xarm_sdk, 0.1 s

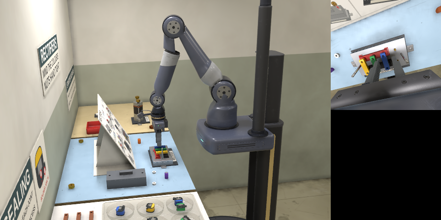R 359 -50 76, 1 0 -100, 0 -100 0, 33. Base. Camera 562 1568 771, -14 -94 -31, -99 15 -2
arm.set_servo_cartesian([359.1, -49.9, 75.6, 180.0, -0.4, -0.2])
arm.set_gripper_position(258)
base.move(0.0, 0.0, 0.0)

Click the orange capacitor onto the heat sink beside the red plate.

arm.set_servo_cartesian([379.7, -71.5, 83.8, 180.0, -0.4, -0.3])
arm.set_gripper_position(274)
base.move(-0.1, 0.1, 0.0)
